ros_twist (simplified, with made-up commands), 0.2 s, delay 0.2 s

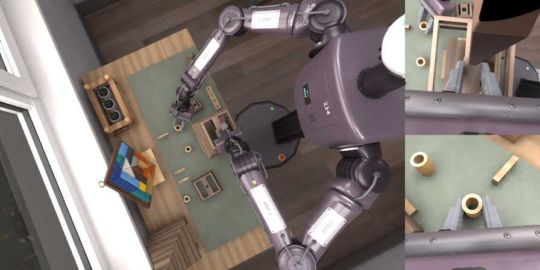R 603 -64 40, 33 63 -71, 88 -47 0, 28. L 404 19 244, 15 -47 -87, -96 -29 0, 25. Base. Camera 503 125 1191, -2 -11 -99, -99 16 0

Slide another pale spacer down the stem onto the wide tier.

right_twist: {linear: {x: 0.000, y: 0.000, z: 0.000}, angular: {x: 0.00, y: 0.00, z: 0.00}}
right_gripper: {position: 0.000}
left_twist: {linear: {x: -0.001, y: 0.000, z: -0.003}, angular: {x: 0.00, y: 0.00, z: 0.00}}
left_gripper: {position: 0.036}
cmd_vel: {linear: {x: 0.000, y: 0.000}, angular: {z: 0.00}}
